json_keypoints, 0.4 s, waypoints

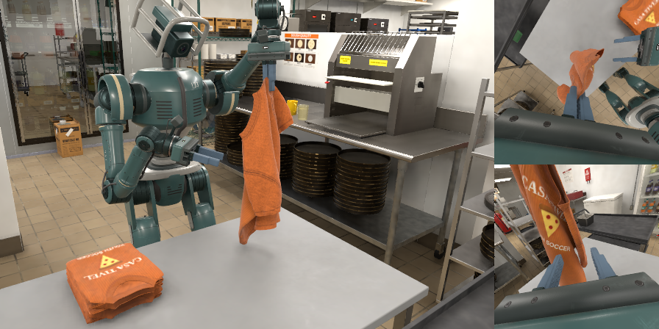R 496 -57 325, 65 73 -23, 75 -66 1, 52. L 537 91 527, 10 0 -99, -86 -51 -9, 3. Base. Camera 1443 -591 675, -79 53 -32, 55 83 2
{"right": {"points": [418.2, -144.5, 352.1, 468.6, -33.2, 324.2, 522.9, -81.2, 324.9]}, "left": {"points": [524.1, 91.2, 646.6, 527.0, 85.1, 526.2, 546.3, 96.6, 528.2]}, "base": [0.0, 0.0, 0.000]}

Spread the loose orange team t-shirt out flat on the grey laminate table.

{"right": {"points": [418.2, -144.5, 352.1, 468.6, -33.2, 324.2, 522.8, -81.2, 324.9]}, "left": {"points": [523.9, 91.1, 646.6, 527.9, 85.6, 526.4, 545.0, 95.8, 528.1]}, "base": [-0.1, -0.1, 0.000]}
